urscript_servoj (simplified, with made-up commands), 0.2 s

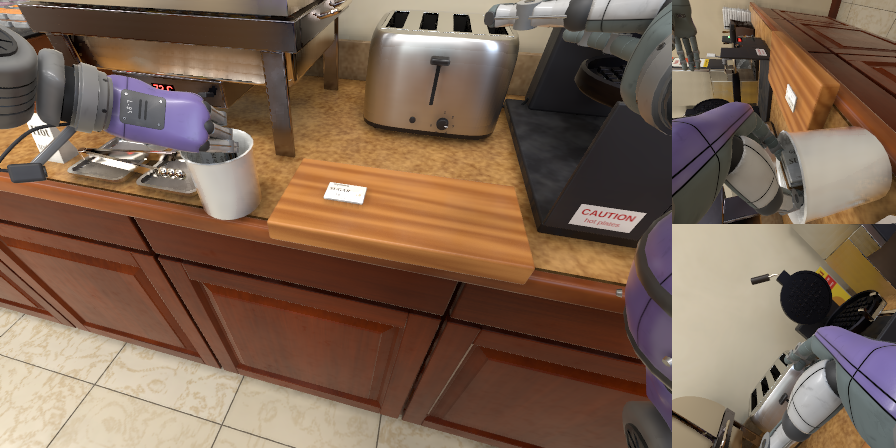R joints 78 14 -20 137 5 -91 110, 554 -72 1151, 69 72 -9, 72 -69 1, 96, tips 15 -12 123, 21 106 124, 4 106 125, -13 107 122. L joints 21 117 -2 117 -9 15 47, 541 288 974, 77 5 -64, -7 100 0, 23, tips 15 -20 125, 15 -73 126, 6 -43 74, -10 -40 66. Torso joints 324. Camera 194 21 1208, 70 18 -69, 25 -97 0
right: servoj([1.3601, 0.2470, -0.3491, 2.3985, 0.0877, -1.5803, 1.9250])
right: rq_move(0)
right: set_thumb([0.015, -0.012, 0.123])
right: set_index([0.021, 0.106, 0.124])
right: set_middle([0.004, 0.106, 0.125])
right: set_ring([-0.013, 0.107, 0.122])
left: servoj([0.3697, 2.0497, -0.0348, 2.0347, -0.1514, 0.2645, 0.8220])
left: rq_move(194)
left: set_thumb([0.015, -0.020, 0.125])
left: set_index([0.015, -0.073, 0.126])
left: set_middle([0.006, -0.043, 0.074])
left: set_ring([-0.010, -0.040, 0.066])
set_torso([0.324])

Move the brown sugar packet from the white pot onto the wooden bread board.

left: servoj([0.3724, 2.0517, -0.0356, 2.0346, -0.1504, 0.2659, 0.8234])
left: rq_move(236)
left: set_thumb([0.016, -0.025, 0.124])
left: set_index([0.016, -0.067, 0.125])
left: set_middle([0.006, -0.043, 0.071])
left: set_ring([-0.010, -0.040, 0.064])
